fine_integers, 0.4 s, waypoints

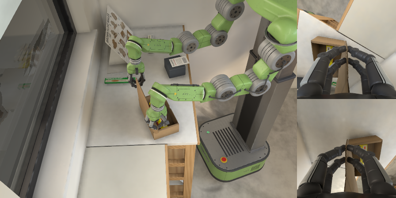R 641 -146 178, 11 9 -99, -98 16 -9, 0, tips 18 -6 146, 18 7 146, -18 7 146, -18 -7 146. L 634 152 177, 11 -8 -99, 98 20 9, 0, tips 18 6 146, 18 -7 146, -18 -5 147, -18 8 146. Base. Camera 827 910 1302, -15 -63 -76, -95 31 -8
64077,-14611,17785,-19511,22805,-9,0,1841,-620,14617,1842,689,14646,-1842,666,14589,-1842,-655,14603,63433,15163,17713,19040,23253,33,0,1825,647,14630,1842,-655,14589,-1842,-550,14678,-1842,762,14604,0,0,0

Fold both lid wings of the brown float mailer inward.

62714,-14096,17687,-14727,26400,-62,0,1841,977,13758,1842,-1712,13315,-1842,-1495,13341,-1842,1564,13351,62076,14526,17687,14245,26706,86,0,1823,-1025,13690,1842,1567,13301,-1842,1949,13227,-1842,-1553,13277,0,-9,-4
